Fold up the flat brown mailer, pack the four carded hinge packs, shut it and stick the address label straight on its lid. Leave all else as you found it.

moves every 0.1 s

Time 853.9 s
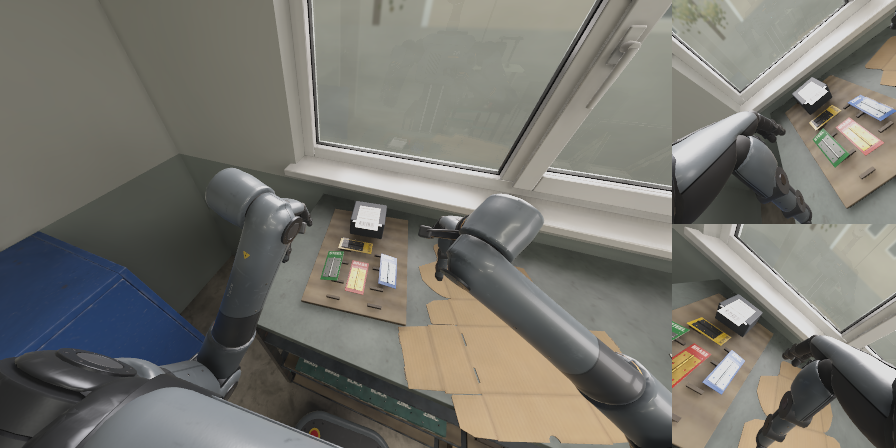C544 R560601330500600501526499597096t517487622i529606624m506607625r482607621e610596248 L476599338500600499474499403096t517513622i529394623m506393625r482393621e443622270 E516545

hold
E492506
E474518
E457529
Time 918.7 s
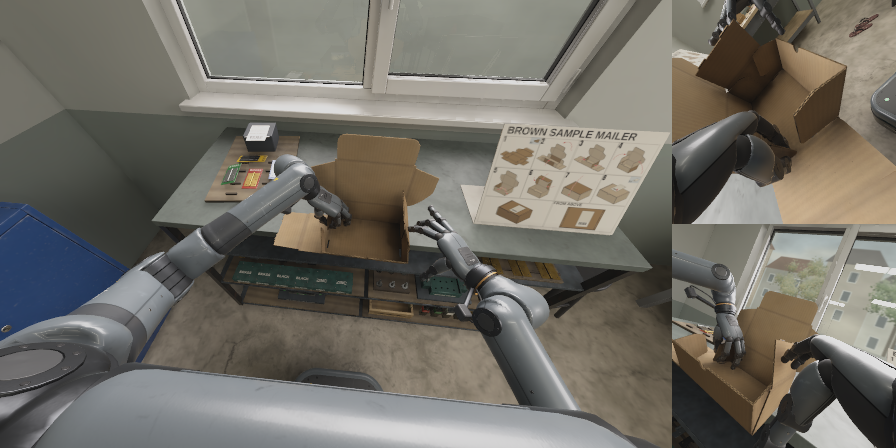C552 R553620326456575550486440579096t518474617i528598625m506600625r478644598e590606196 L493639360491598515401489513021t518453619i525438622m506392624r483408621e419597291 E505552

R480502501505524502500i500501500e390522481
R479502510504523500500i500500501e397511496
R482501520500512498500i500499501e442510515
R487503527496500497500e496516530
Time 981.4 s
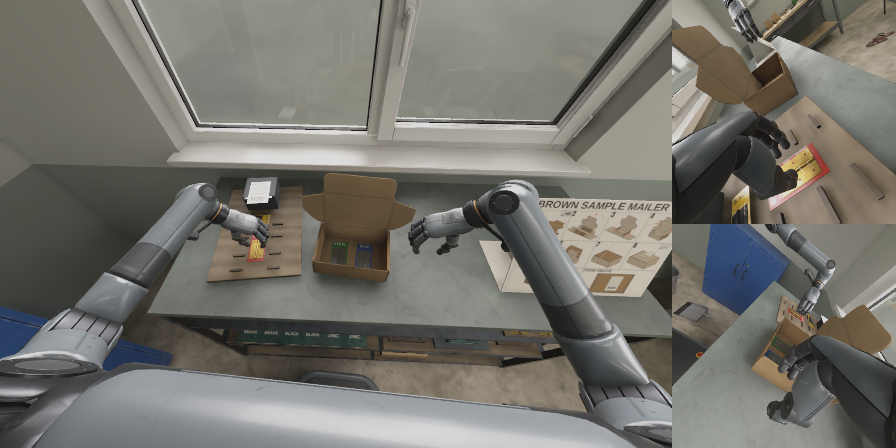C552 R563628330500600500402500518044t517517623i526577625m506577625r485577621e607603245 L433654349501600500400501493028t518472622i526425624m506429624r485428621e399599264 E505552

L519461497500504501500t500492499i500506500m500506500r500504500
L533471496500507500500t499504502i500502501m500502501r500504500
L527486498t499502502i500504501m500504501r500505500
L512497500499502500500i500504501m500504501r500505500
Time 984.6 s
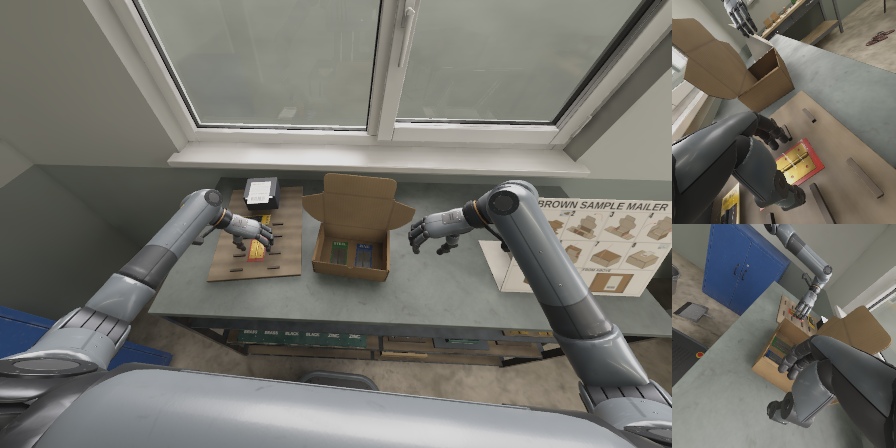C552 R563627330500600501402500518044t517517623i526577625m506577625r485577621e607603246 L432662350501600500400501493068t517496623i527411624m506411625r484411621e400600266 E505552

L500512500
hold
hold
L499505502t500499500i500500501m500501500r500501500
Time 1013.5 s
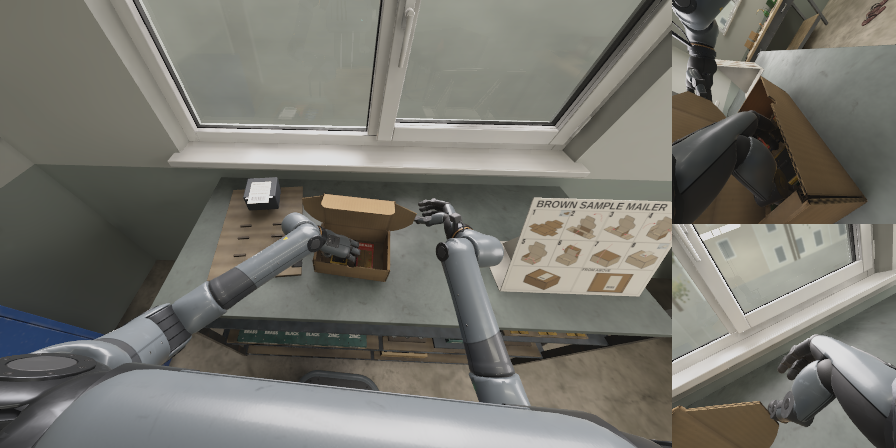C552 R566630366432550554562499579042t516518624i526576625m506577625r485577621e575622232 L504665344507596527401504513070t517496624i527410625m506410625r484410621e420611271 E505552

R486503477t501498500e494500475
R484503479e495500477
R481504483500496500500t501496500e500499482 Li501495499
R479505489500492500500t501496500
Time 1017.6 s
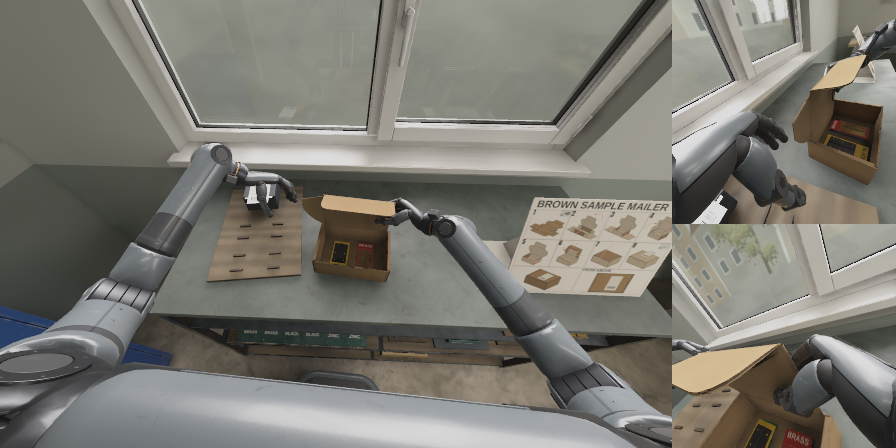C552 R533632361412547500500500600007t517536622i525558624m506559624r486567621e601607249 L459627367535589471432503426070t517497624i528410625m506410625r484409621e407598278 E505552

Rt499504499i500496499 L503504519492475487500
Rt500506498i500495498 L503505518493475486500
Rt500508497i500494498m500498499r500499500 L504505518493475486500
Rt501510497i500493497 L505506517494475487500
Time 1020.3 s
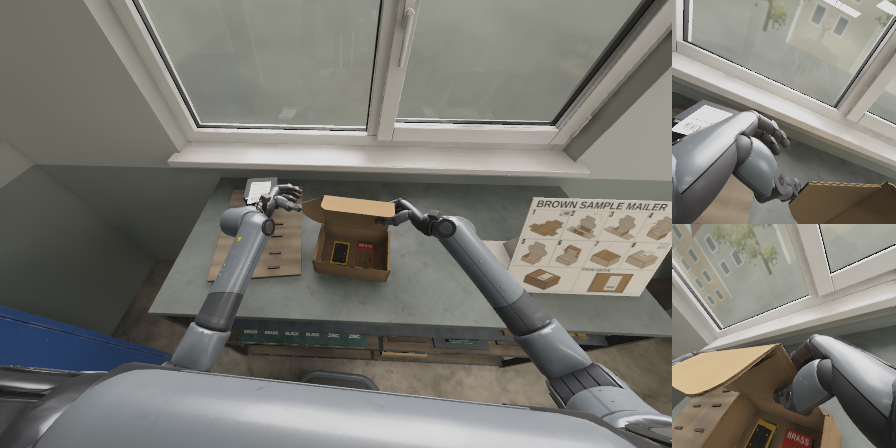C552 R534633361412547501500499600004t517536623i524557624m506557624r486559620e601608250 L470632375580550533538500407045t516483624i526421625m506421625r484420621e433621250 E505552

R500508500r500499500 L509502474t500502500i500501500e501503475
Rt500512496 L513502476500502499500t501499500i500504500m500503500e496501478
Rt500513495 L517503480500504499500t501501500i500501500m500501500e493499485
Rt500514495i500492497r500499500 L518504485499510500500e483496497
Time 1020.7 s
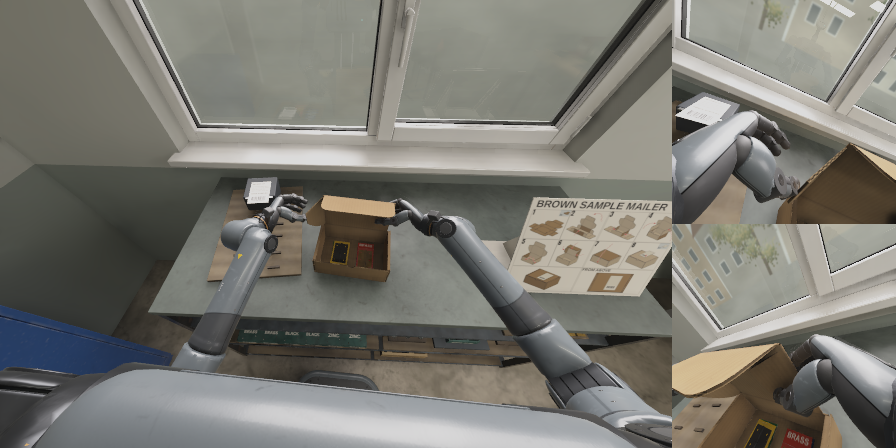C552 R534633361412547501500499600004t517536622i524557624m506557623r486558620e600608250 L475632366581550531535500406042t516482623i526424625m506423625r485423621e431622241 E505552

L519505491499518500500t501502500
Rm500495498r500499500 L520504496500523500500
L521504499499524500500t500504500
L524502500499524500500t500505500
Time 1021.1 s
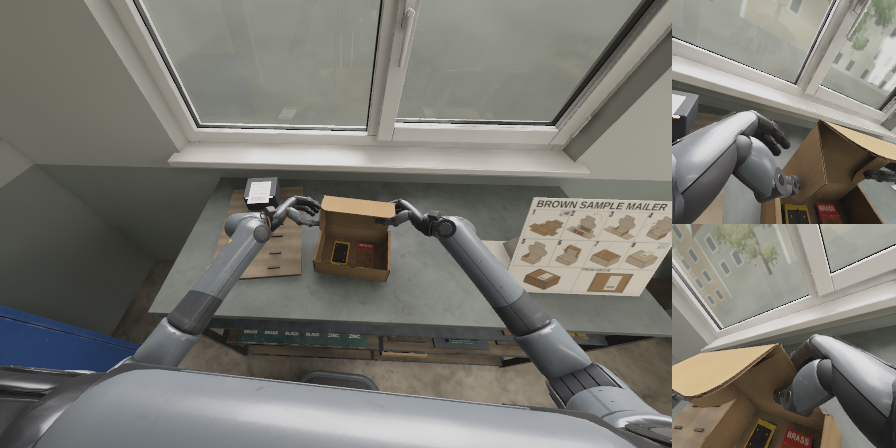C552 R534633361412547501500499600004t517536622i524557624m506557623r486558620e601608250 L486633362587550500501499400042t517482623i526423625m506423625r485423621e417616251 E505552

L526500502500523499500
L528499502500520498500t501504501
L530500500499515498500
L524500499499509498500
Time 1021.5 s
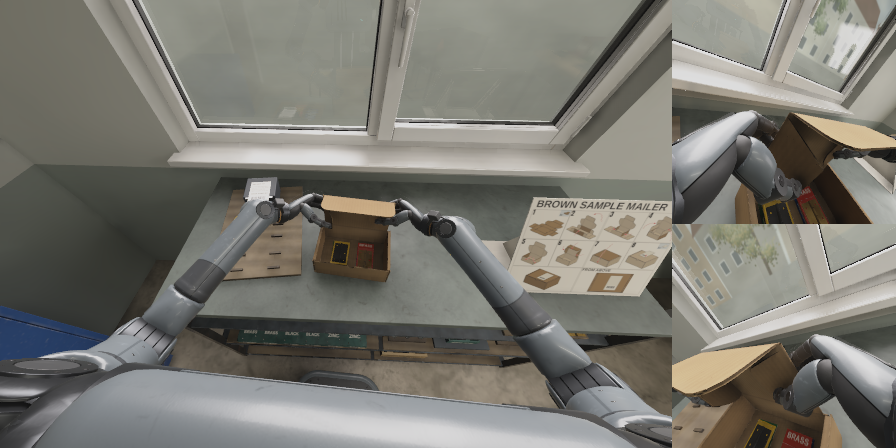C552 R534633361412547501500499600004t517536622i524557624m506557623r486558620e600608250 L497633361585547477474500403047t517487624i526423625m506423625r485423621e415611265 E505552

L513501499t501500500
Li500501500r500502500
L500501501t500494499i500503499m500502499r501506500
Lt500491499i500504499
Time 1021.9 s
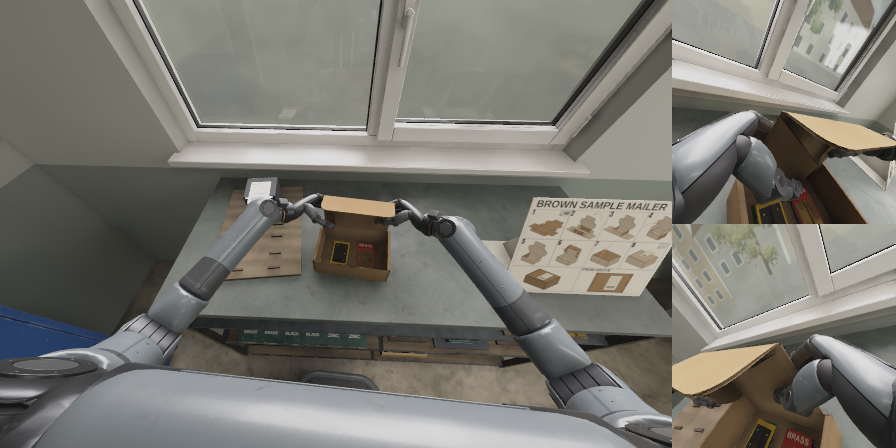C552 R534633361412547501500499600004t517536622i524557624m506557623r486558620e600608250 L499633361585547476473500404047t517486624i526423625m506423625r485424622e416611267 E505552

Lt500491499i500505499m500503499r500502499
Lt501492499i500505500m500503500r500503499
Lt501496500i500504500
Lt501496500i500505500m500504500r500502500
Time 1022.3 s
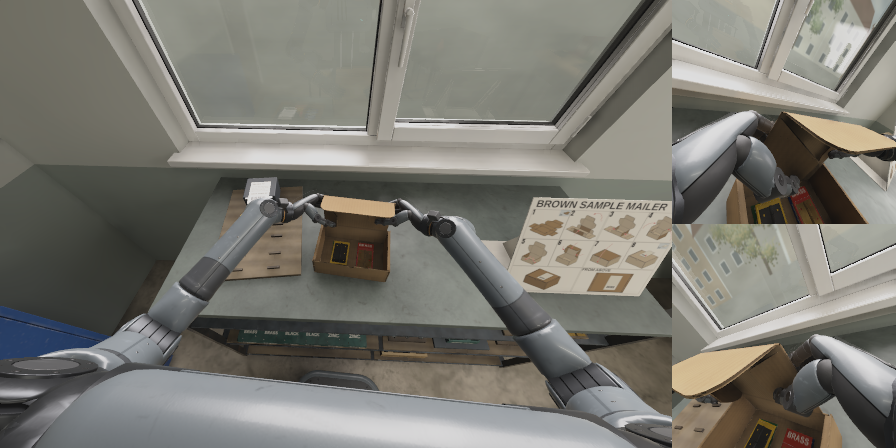C552 R533633361412547501500499600004t517536622i524557624m506557623r486558620e600608250 L499633361585547476473500404039t517480623i526425624m506425624r485425621e416611267 E505552

L500500502t501492499i499508499m500505499r500503499
Rt499514496r500499500 L501500503t501491499
L501500504t501488498i499510499m500507499r500504499
L501500504t500489498i499510498m500507499
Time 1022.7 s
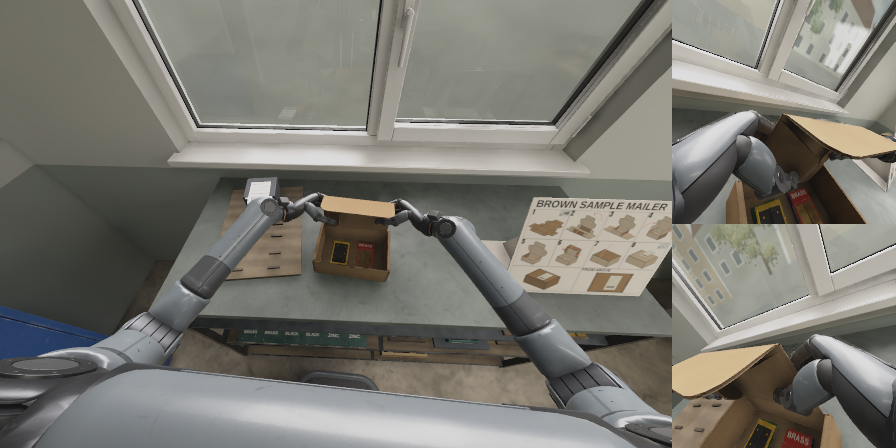C552 R533633361412547501500499600004t517536623i524557624m506557623r487557621e600608250 L499633362585547476473500404028t517474623i526430624m506429624r485428620e417611267 E505552

L501500504t500490498i499511498m500507499r500501500
Rt498513495i500493498r500498500 L502500504t500490498i499511497m500508498r500501500
Rt498512496 L501500504t501491498i499511497m500507498
Rt498511496i500494498m500496498 L501500504t501490498i499511498m500507499r500501500
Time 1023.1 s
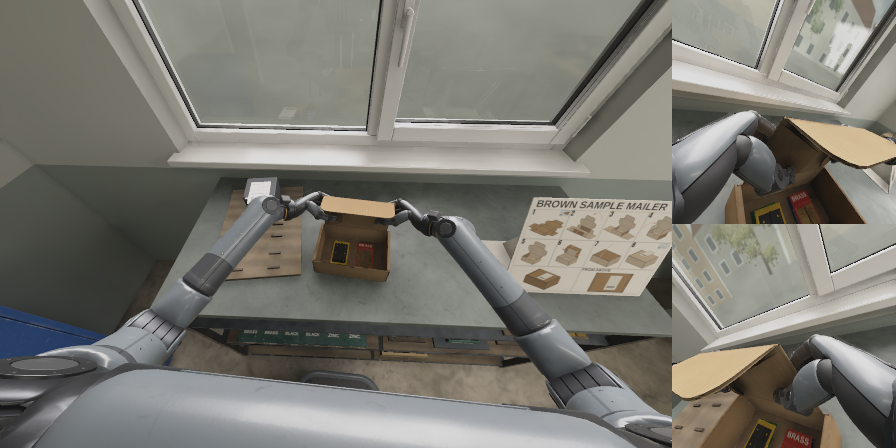C552 R533633361412547501500499600004t516536623i524556624m506557623r487557621e600608250 L500633363585547476473500404014t517466621i525436623m506435623r485430620e417611269 E505552

L501500504t501491498i499511498m500506499r500501500
Rt498511496i500495498r500498499 L501500504t500491498i499510498m500506499r500501500
Rt499511497m500497499 L501500504t500492497i499510497m500506498r500501500
Lt500493498i499509497m500506499r500501500
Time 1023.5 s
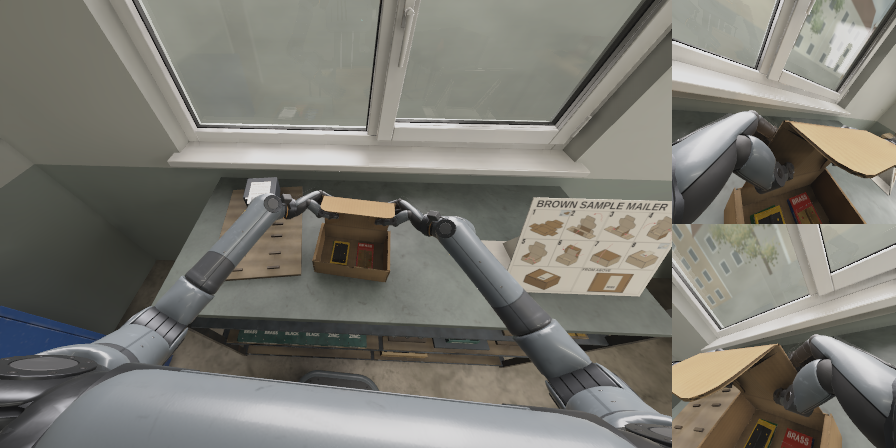C552 R534633361412547501500499600004t516535623i524556624m506556623r487556621e600608250 L501633364585547476473500404006t517463621i525441623m506440622r485431620e418611270 E505552

Rt499511496 L500500503t500495499i500507498m500504500
Rr500499500 L500500502t499497500i500505499m500502500
Lt499495499i500505499m500502500
Lt499494498i500506498m500503499
Lt500493498
Rt500513496i500494498r500498499 Li500507498m500504499
Ri500494498 L500501501
Ri500494498 L500501502
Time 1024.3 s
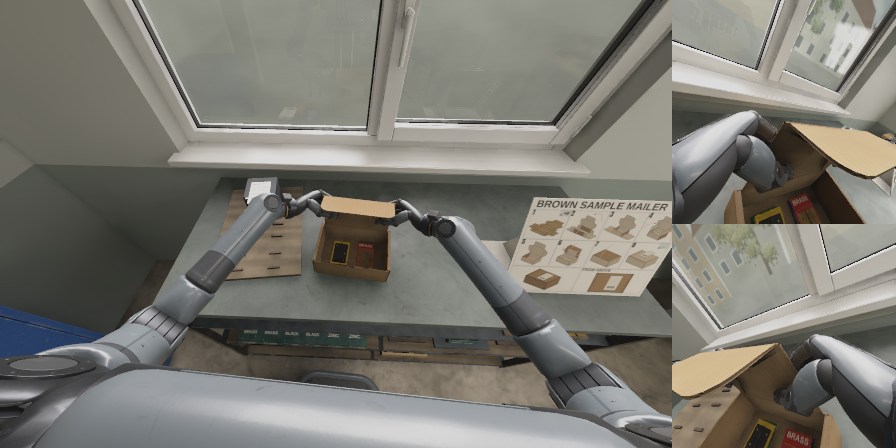C552 R534633361412547501500499600004t516536623i524556624m506556623r487556621e600608250 L501633365585547476473500404005t517464622i525442624m506441624r485431620e418611270 E505552

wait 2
Rt500511496i500495498 L500502501
R501504499t500506498i500497499m500498499r500499500 L499502500t500496499i500503499m500502499
R502503498t500499500i500501500m500501500r500501500 L497502499t500501500i500499500m500499500
R503501497 L496502499r500499500
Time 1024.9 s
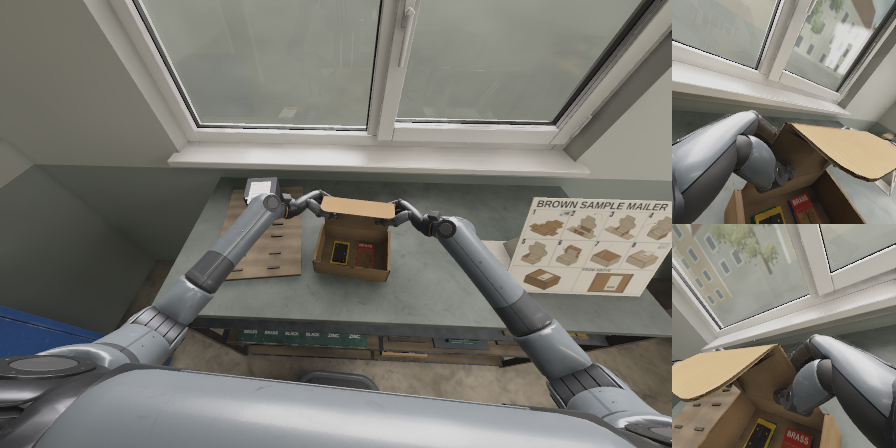C552 R534633361412547500500499600006t516535623i524557624m506557623r487557621e601607249 L500633364585547476473500404006t517464622i525442624m506441624r485431620e418611270 E505552

R505498496t500498500i500502500m500502500r500502500 L495501499500501501500t500502500i500498500m500498500r500498500
R510496494500498497500t500498500i500502500m500502500r500502500 L490498497501502503500t500502500i500498500m500498500r500497500
R517495491500496493500t500497500i500503500m500503500r500503500 L482497496502503506500t500502500i500497500m500497500r500496500
R524496490501494490500t500491500i501510500m500510500r499509500 L474496498503505509500t500510500i501490500m500490500r499490500
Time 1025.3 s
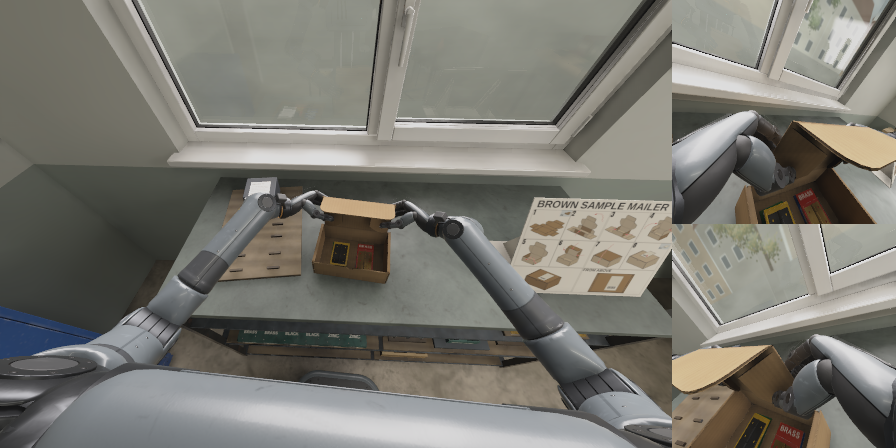C552 R538632358414552498497500600014t516531623i525561624m506561624r486560621e604605247 L495633363582551474470500404015t517469623i525438624m506438624r485429620e415609269 E505552

R528497489502492488500t501484500i502517500m500512500r499514500 L471494500504508511500t500518500i502483500m500485499r499486501
R532499484505489486500i502517500m500516500 L471485503507510514500t500523500i502478500m500480500r499484501
R534500478509486484500t501492500i501509500m500510500r499510500 L474473505510511517500t500516500m500484500r499486500
R534501471512483483500i500502500 L482463504513512520500i501492500r499492500
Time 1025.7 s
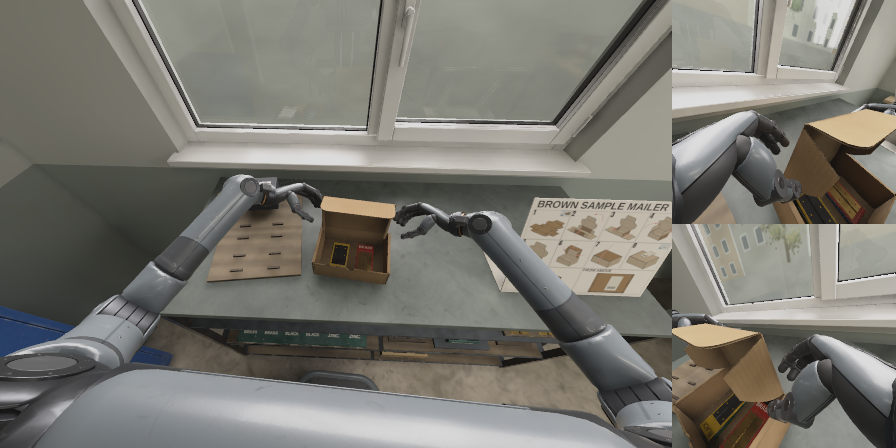C552 R550632352425566492485495599042t517517623i526577624m506575624r485573621e612598243 L484629363569566471460501408051t517487623i527419625m506421624r484414621e407602273 E505552

R531501468514482483500r500504500 L492457501515512521500m500497500r500498500
R522503469516483484500 L507454497516510521500r500502500
R511505472518484485500r500501500 L523456493516508521500r500504500
R497507475520485486500 L536462491515506520500r500505500
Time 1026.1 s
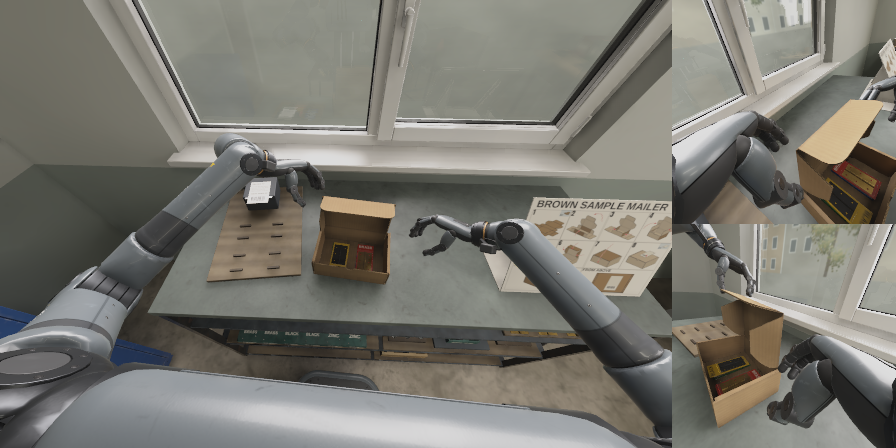C552 R562634338449586495455478587045t517516623i526577624m506578624r485577621e618593233 L484609363536591481443506418061t517492623i527415624m506415624r484410621e403591282 E505552

R485508478521486487500 L545471491514505518500r500504500
R477509480522487488500 L553484492511503515500r500503500
R474510481522488488500 L558495493509501513500
R474512481522489489500 L561503494508500512500
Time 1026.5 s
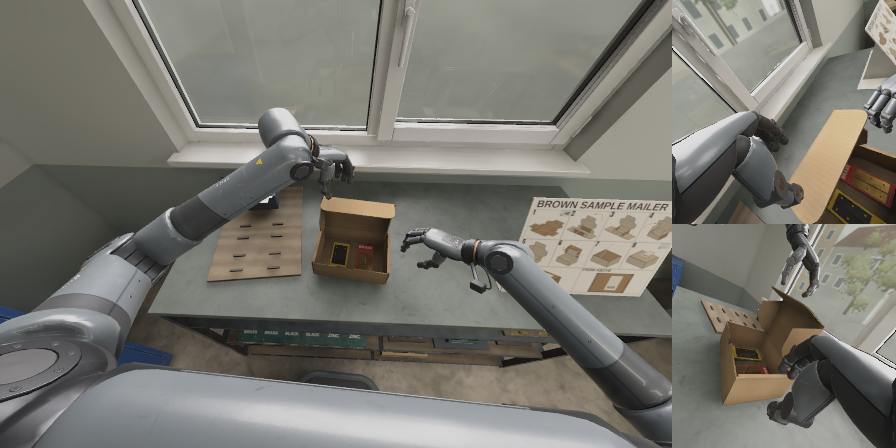C552 R555638330465592516435463566045t517516623i526577624m506578624r485577621e616594223 L505602361512599496439505421061t517492623i527415624m506415624r484414621e414587296 E505552

R476514483520489491500 L558505494507500511500
R485519488513493494500 L537504496504500506500
R493522494506497497500
R496515498 L500501500
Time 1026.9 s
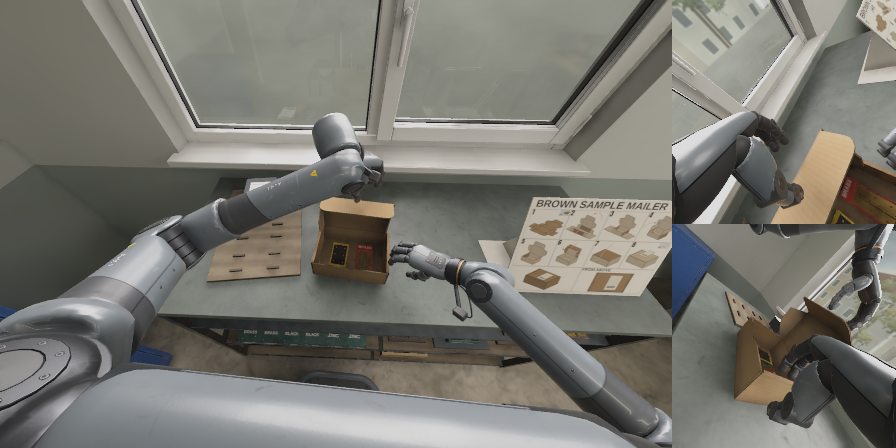C552 R548646325471590532425458550045t517516623i526577624m506578624r485577621e613596218 L521603359502600502438503421061t517492623i527415624m506415624r484415621e426585303 E505552

hold
hold
R501500500 L500500500500500500500
hold
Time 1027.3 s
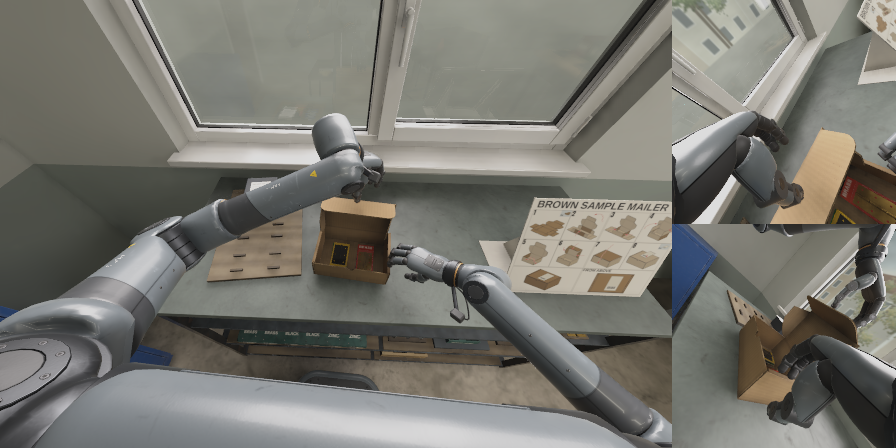C552 R548647325471590532424458550045t517516623i526577624m506578624r485577621e614597218 L521603359503600502438503421061t517492623i527415624m506415624r484415621e427586303 E505552

hold
R499499499
hold
R500499499 L499499499
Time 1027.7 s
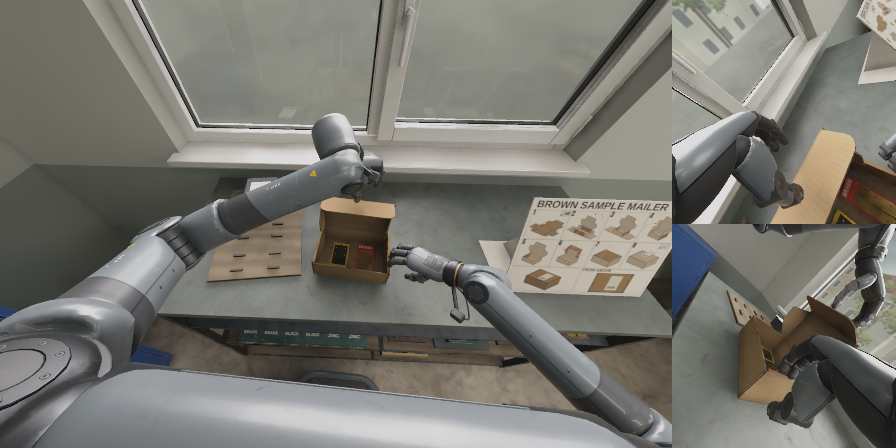C552 R548647325471590532425458550045t517516623i526577624m506578624r485577621e613596218 L521603359502600502438503421061t517492623i527415624m506415624r484415621e427586303 E505552

R501500499
hold
hold
R499504498 L499507496
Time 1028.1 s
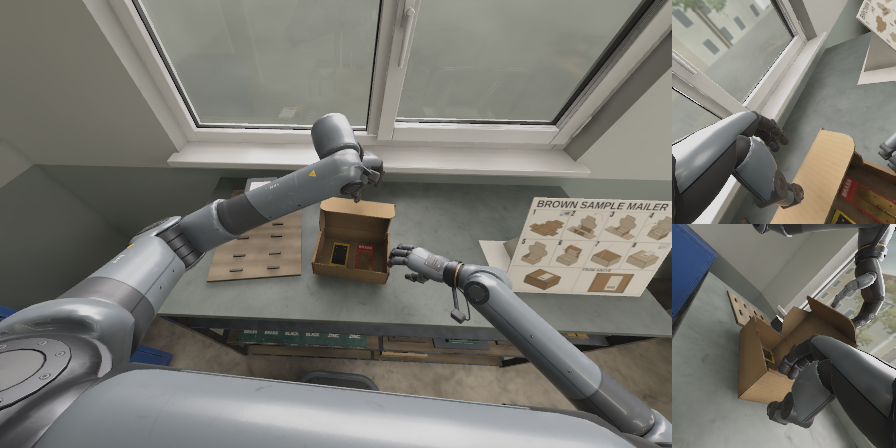C552 R548647325471590532425458550045t517516623i526577624m506578624r485577621e613596218 L520603359502600502438503421061t517492623i527415624m506415624r484415621e427586303 E505552

R499508495 L499513493
R499509494 L499517491499501501500
R499508495 L499519490498501501500
R499507497i500497500 L499523489497500502500
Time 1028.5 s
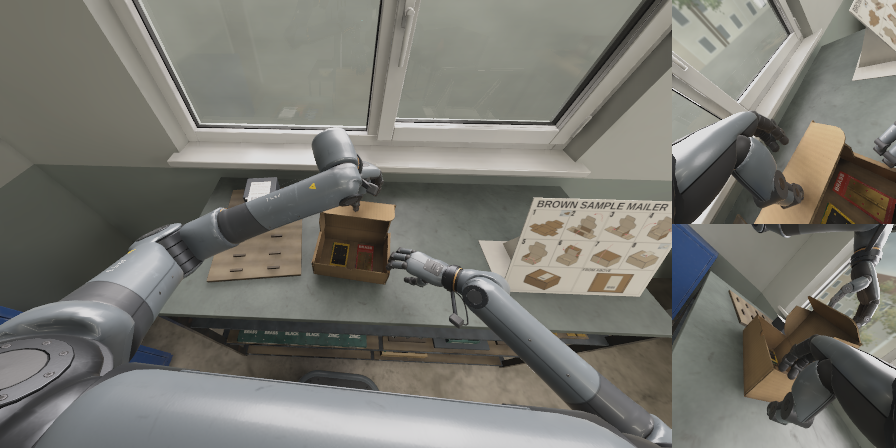C552 R548650323471590533425457550046t517516623i527581625m506578624r485577621e613597217 L520609356502600501438502422061t517492623i527415624m506415624r484415621e425589300 E505552

L499525489497500503500
Ri499494500 L498525488496500503500t500499501
Ri499494500 L498525486496500503500t501499501
Ri499493500 L498524485495500504500
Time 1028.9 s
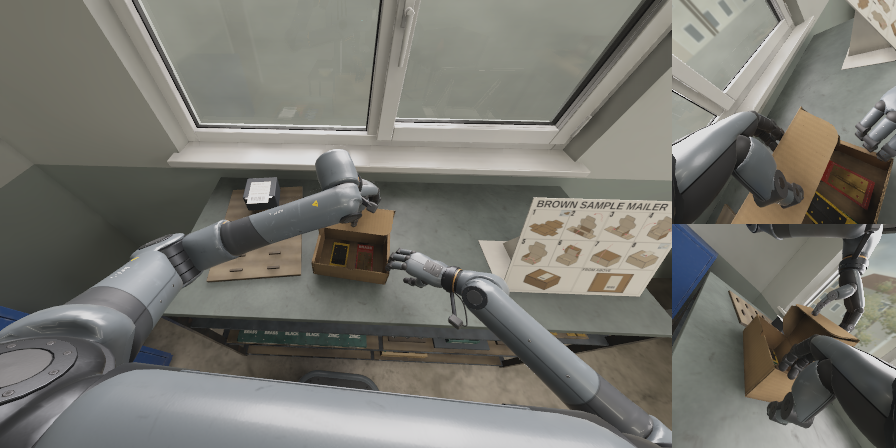C552 R547650323471590533425457550046t517516623i527580625m506578624r485577621e613597217 L519620350497600496438495422061t516492624i527414624m506415624r484415621e425592298 E505552

Ri499492500m500500501 L498523484495500504500i500501500
L497524483498500502500
Ri499492500 L497525483502500498500
Ri499491500m500499500 L496527484507500494500t499496500i500503500m500501500r500505500
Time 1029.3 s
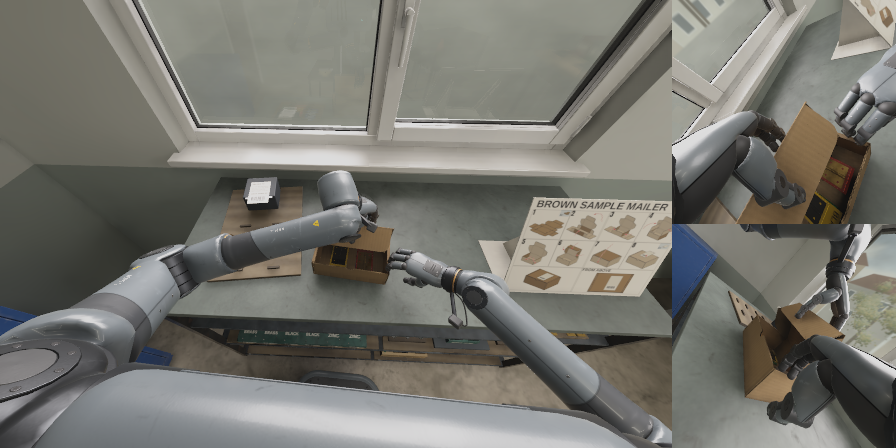C552 R547650323470590533425457550046t517516623i527580625m506578625r485577621e613597217 L518629343496600494438492422065t518495624i527413624m506415624r484415621e423596293 E505552

L496526485510501492500t499491500i500506501m500502500r501506500
Ri499491499 L497519490507501495500t498489500i500505501
Ri499491499
R501506499i499491499 Lt498491500i500506500
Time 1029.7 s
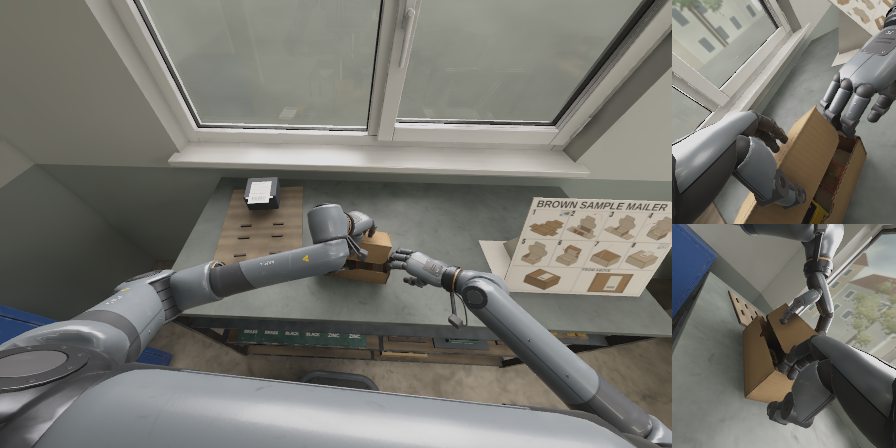C552 R548650324471590533425457550045t517516623i526578625m506577625r485577621e613597217 L518635339504600505438506421064t518495624i527412625m506417624r484420621e418601285 E505552

hold
Ri499491499
L499506502500501501500
L498511499504501497500
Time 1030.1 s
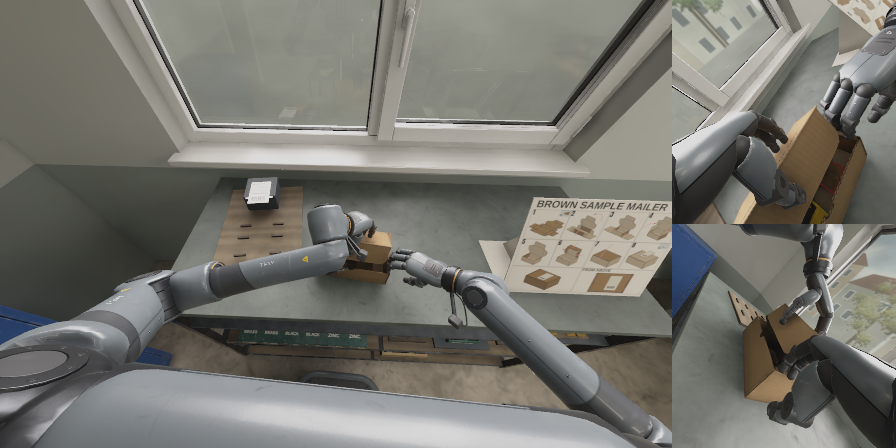C552 R547650323470590533425457550045t517516623i526578625m506577625r485577621e613597217 L518635339505600505438507422064t518495624i527412624m506417624r484420621e418602284 E505552

L497518495508501494500t498491500
Ri499490498 L496521493510501492500
L497521493510501492500
L498515496506501496500e493506482
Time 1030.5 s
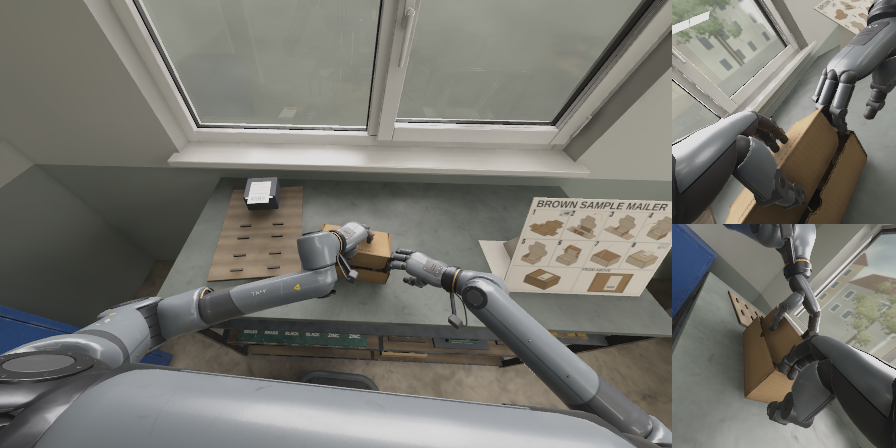C552 R547650323470590533425457550045t517516623i526578625m506577625r485577621e613597217 L517641336517597519440526424064t518495624i527413624m506416624r484420621e413607272 E505552

L499509499e497500496
L500504502500500501500e499498501
Le500499502
Ri499490499
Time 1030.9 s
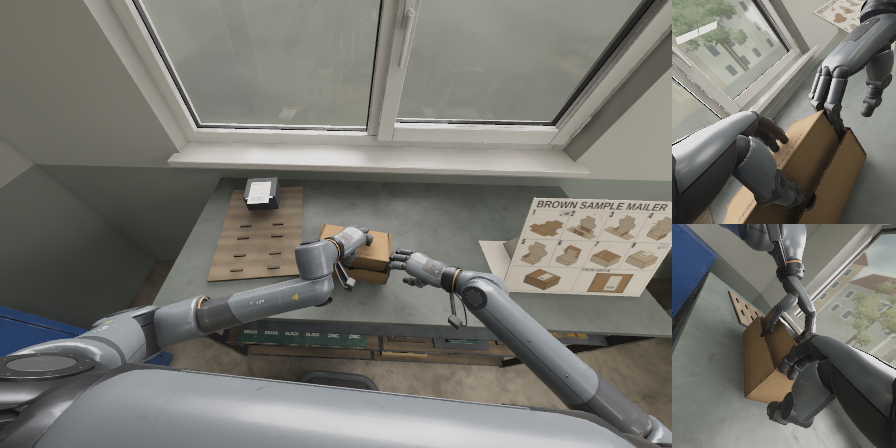C552 R547650323470590533425457550045t517516623i526578624m506577625r485577621e613597217 L517642336518596522441528425063t517494624i527413624m506416624r484420621e412607270 E505552

L500503501t499494500i500504500
Ri499489499 L499503495t500498500i500501500m500501500
L499503488498500502500t500501500i500499500m500499500r500499500
L499504484496501503500t500502500i500499500m500499500r500498500
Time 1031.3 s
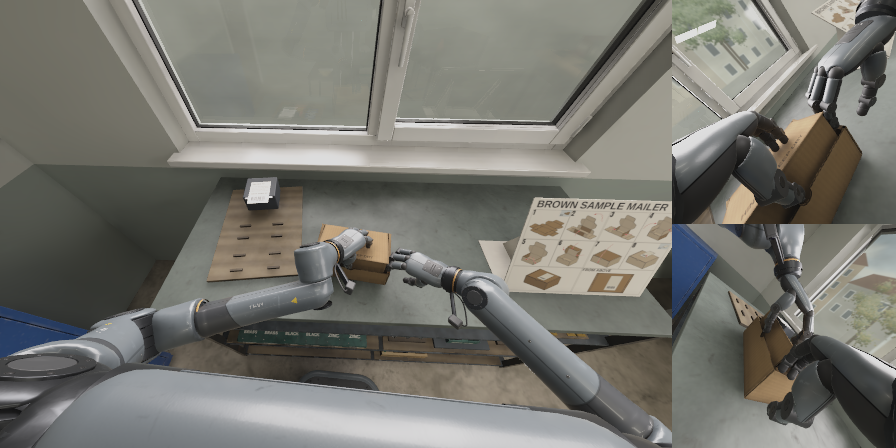C552 R547650323470590533425457550044t517516623i526577625m506577625r485577621e613597216 L517643333517596521441527424064t517493624i527412624m506414624r484420621e411608268 E505552

L499506484495501504500t500503500i500498500m500499500
L500510486494500505500t500501500
L500514488493500506500i500502500r500499500
L501517490491501507500m500507500
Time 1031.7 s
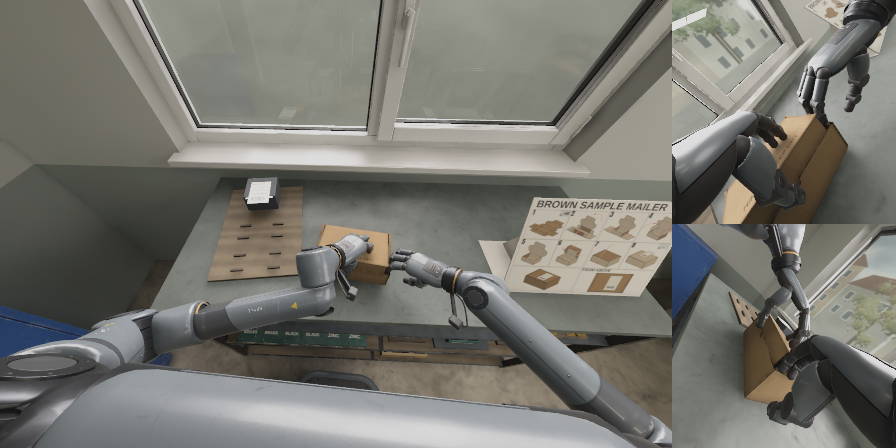C552 R547650323470589533425456550044t517516623i526576625m506577625r485577621e613596217 L516644328512598516440521423074t517495624i528405624m506405624r484418621e412608269 E505552

R501504500 L501521490490502507500i499508501m500511500
R500495502498501498500 L501521491491502506500i499510501m500513500
R496485504497500496500i499491497 L501520492i499511502m500516501
R488481509495498493500 Li499512502m500517501
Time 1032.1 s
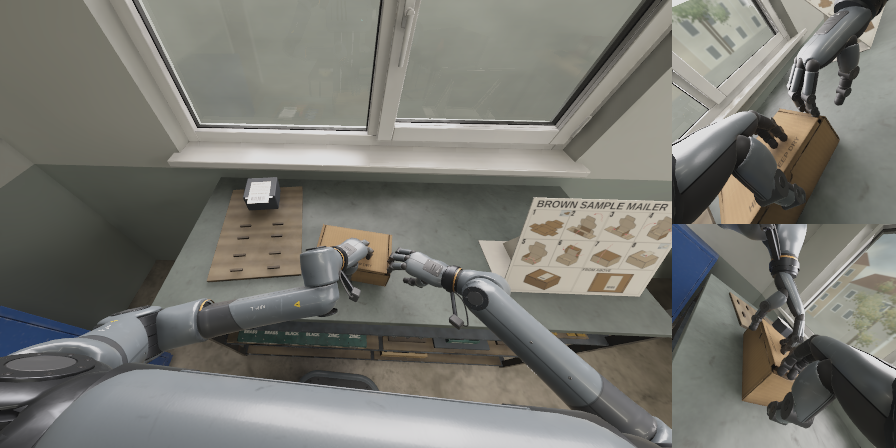C552 R547648323470590532425457550042t517516623i526572625m506577625r485577621e613596217 L516646326509599510439513422071t517495624i528408624m506408623r484418621e413608270 E505552

R481487511493497490500i500504500 L498500501i500502500m500510500
R482497510495498492500i501509501 L489483503499499502500i500499500
R488505507497498494500i501509502 L477466508503497501500i500497499m500504500
R494513503498499497500 L463469514509492499500i500497500m500493501r500496500
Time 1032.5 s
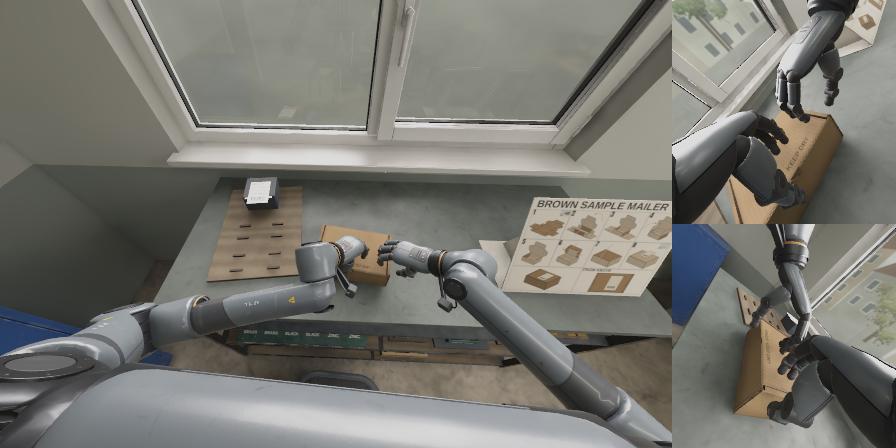C552 R540645326481595524418471550043t517517623i526575624m506577625r485577621e611601225 L511641326506599510440512421061t517495624i527413625m506422623r484418621e409605270 E505552

R498516500 L450485519514487498500m500490501r499493500e468489472
R500511498 L444494522517484498500m500491501e469490463
R500505499 L442497524519483498500m500495500e476492459
L442499525519483498500
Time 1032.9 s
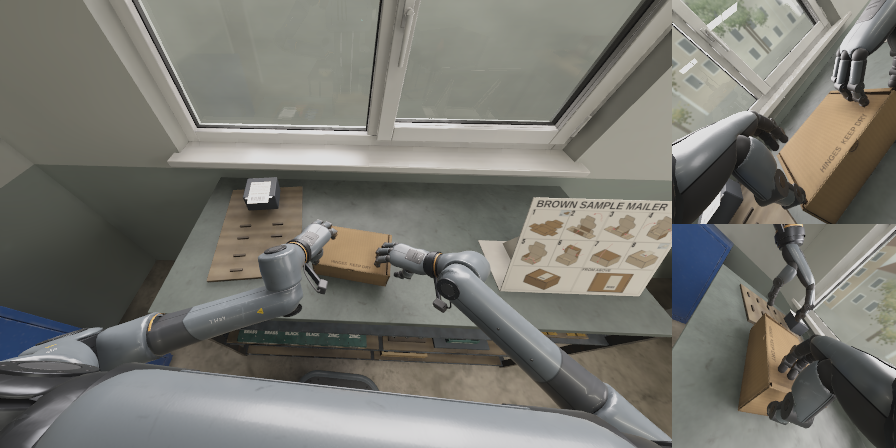C552 R540649327481595524418471550044t517517623i526577625m506577625r485577621e610602226 L488636337504594534459533415067t517495624i527411625m506412625r484411621e397601256 E505552

L442500526519484498500
L442500526519483498500e495501464
R500504499 L442500525519483498500e500503469
R500502499 L443500525519483498500e504505475
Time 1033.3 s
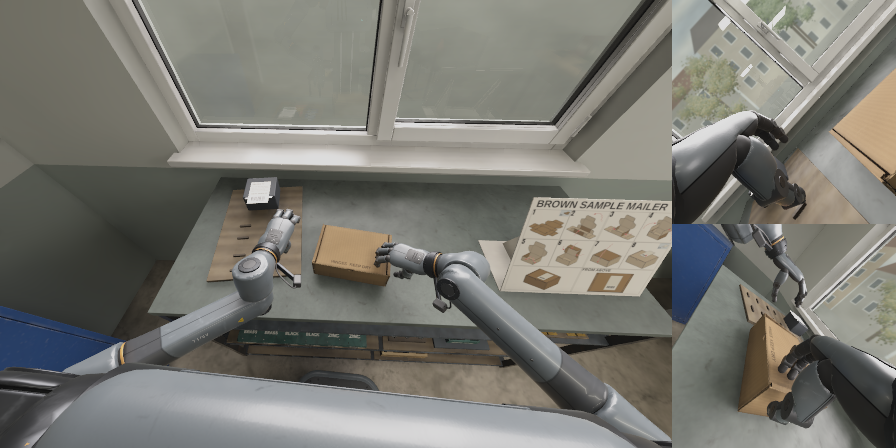C552 R539649327481595524418471550044t517517623i526577625m506577625r485577621e610602226 L463635348495581558481557420068t517495624i527411625m506411624r484411621e394601241 E505552

R500498500 L443500526519483498500e506506484
R502484504498498497500 L444501527518484498500e506506493
R506469512496497493500 L448502527517485498500e506506503
R512470525490493487500 L458505531514488499500
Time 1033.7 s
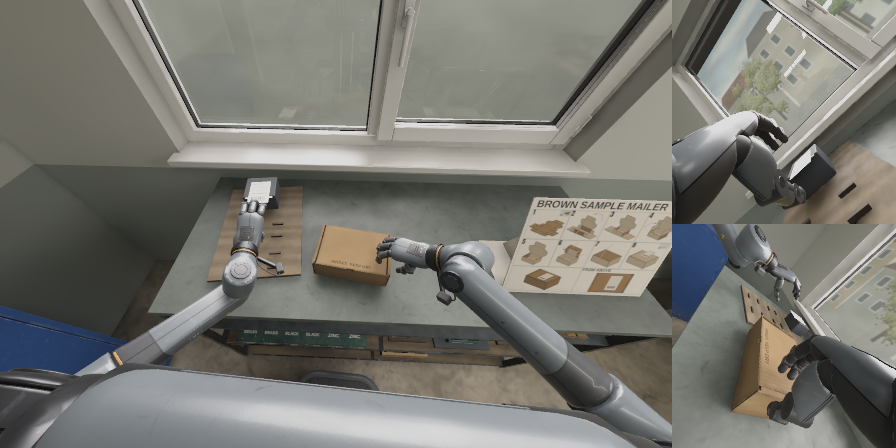C552 R540644328483596522417474549044t517517623i526577625m506577625r485577621e612600230 L441634357482566573498574433068t517495624i527411625m506411624r484411621e396603237 E505552

R518477537485490481500 L470509535510491499500
R522481544483489478500 L483514540
R522482545483488477500 L492516540
R521482543483488477500 L498510524
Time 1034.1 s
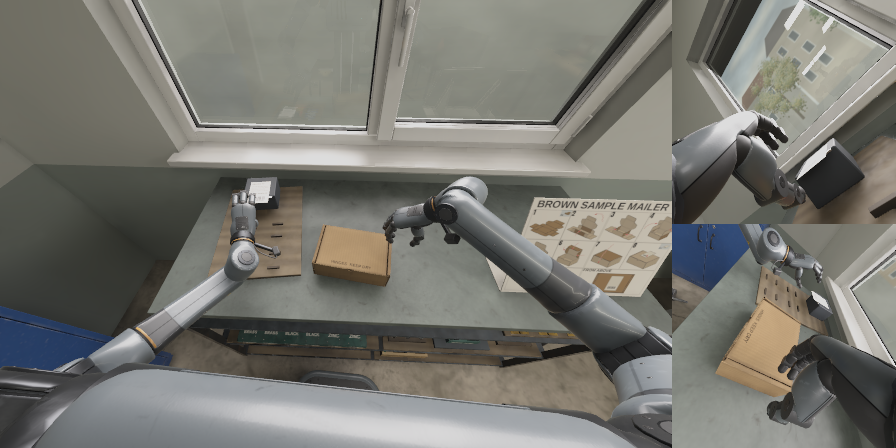C552 R549635342510599501408509538044t517517623i526577625m506577625r485577621e611590263 L430638372475557579506582443068t517495624i527411625m506411624r484411621e401606249 E505552

R519482539484489478500 L500503506500500500500
R512486523491493486500
R504493507
R501499499500500499500
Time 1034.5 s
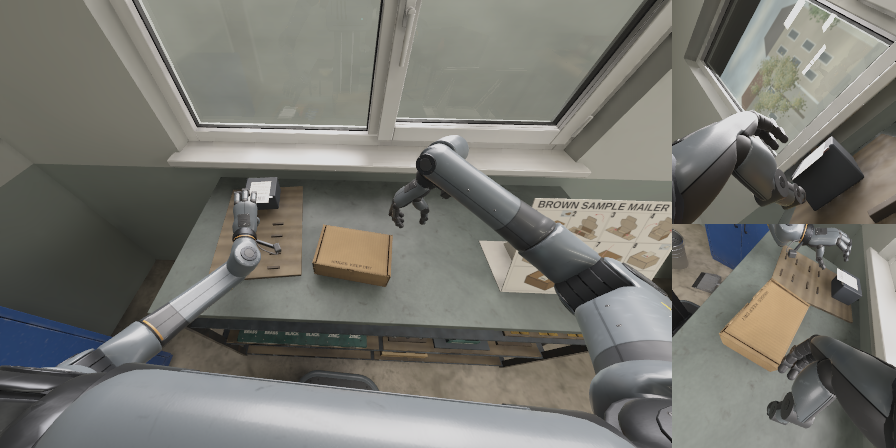C552 R556629355536592486410538521044t517517623i526577625m506577625r485577621e604582281 L430640376475557578506582443068t517495624i527411625m506411624r484411621e403607250 E505552

hold
hold
hold
hold
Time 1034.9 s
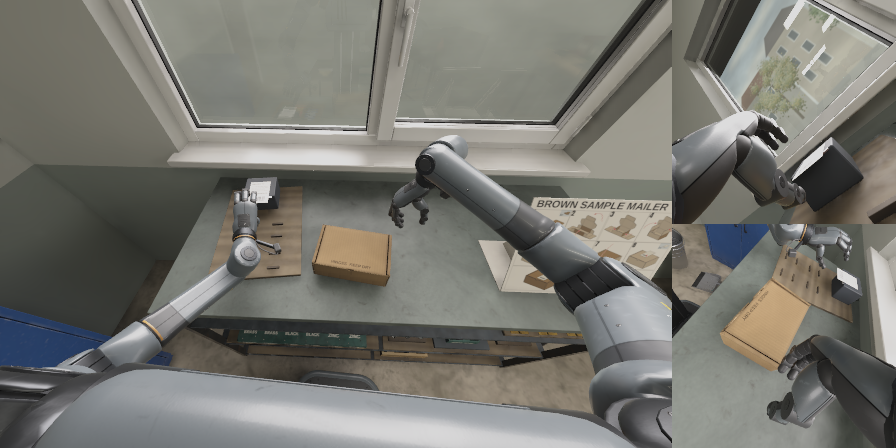C552 R556629355536592486410538522044t517517623i526577625m506577625r485577621e603582281 L429640376475557578506582443068t517495624i527411625m506411624r484411621e402607250 E505552

R499500500 L499500500
hold
hold
hold
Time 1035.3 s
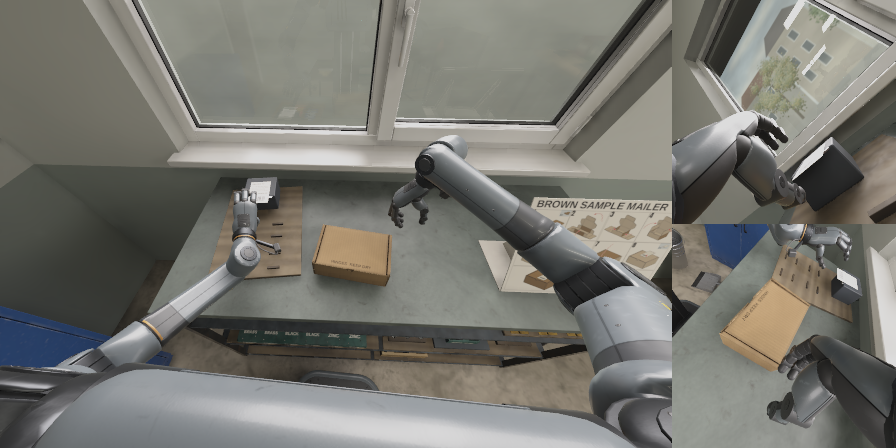C552 R556629355536592486410538522044t517517623i526577625m506577625r485577621e603582282 L429640376475557579506582443068t517495624i527411625m506411624r484411621e402607251 E505552

hold
L500509510t499495500i499506500m500506500r500505500
L500517519t499490500i499511500m500511500r501511500
L500517523t500489500i499512500m500512500r501512500
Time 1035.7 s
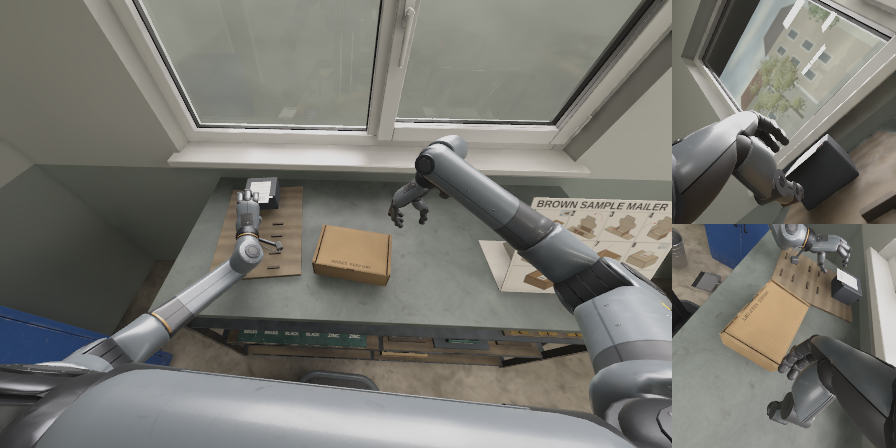C552 R556628355536592486410538522044t517517623i526577625m506577625r485577621e603582282 L429645382475556579506582443054t517489624i527418625m506418625r484418621e404607255 E505552

L500512522t500490500i499512500m500512500r501512500
L499507520t500491500i499511500m500511500r501511500
L498503517t500491500i500505500m500505500r500505500
L499501510t500501500i500501500m500501500r500504500
